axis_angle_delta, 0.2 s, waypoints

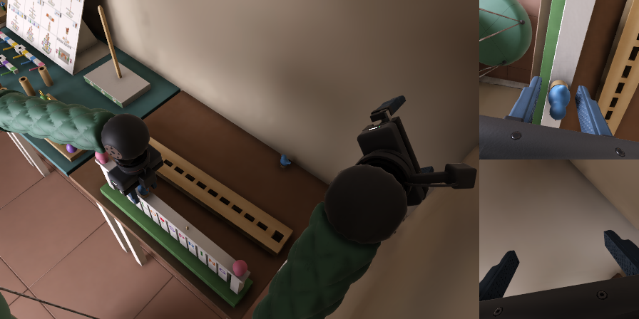R 705 -356 499, 95 -1 -32, -21 -77 -61, 110. L 475 69 163, 0 1 -100, 100 -2 0, 44. Camera 257 -351 919, 47 33 -82, 63 -78 5

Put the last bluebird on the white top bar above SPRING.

right position: 0.0 0.0 0.0
left position: 0.0 0.0 0.7; rotation: 0.23 -0.97 0.10 0.1
